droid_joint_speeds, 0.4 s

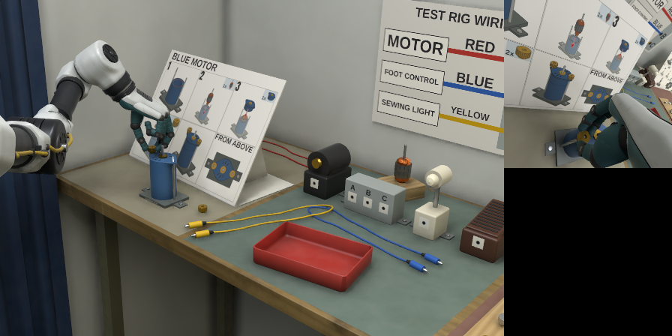R joints 66 -6 41 -39 -94 73, 672 -270 978, 0 0 -100, 28 -96 0, 12, tips 16 32 124, 24 59 126, 6 60 125, -10 40 62, -21 39 56. Torso joints 329. Base. Camera -661 -599 1477, 92 7 -38, 8 -100 2

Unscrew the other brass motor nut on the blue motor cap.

[-0.40, 0.17, 0.96, 0.75, 0.29, -1.68, 1.00, -0.001, 0.007, -0.002, -0.001, -0.002, -0.001, 0.000, -0.004, -0.002, 0.000, 0.000, -0.004, -0.001, 0.000, -0.004, 0.000, 0.000, 0.000, 0.000]
